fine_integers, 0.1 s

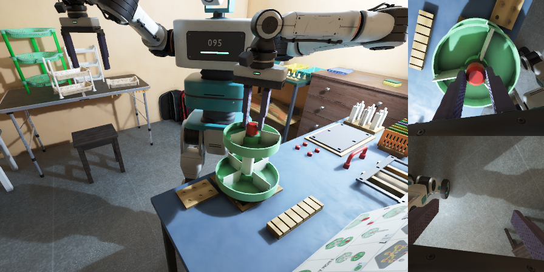R 183 -487 341, 0 0 -100, 0 -100 0, 128. L 359 154 238, 0 0 -100, -31 -95 0, 35. Base. Camera 928 126 517, -85 -18 -50, -21 98 0
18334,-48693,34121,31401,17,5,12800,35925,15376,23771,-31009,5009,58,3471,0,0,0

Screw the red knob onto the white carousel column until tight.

18322,-48698,34129,31401,17,1,12800,35927,15379,23771,-29013,12108,17,2441,0,2,-2
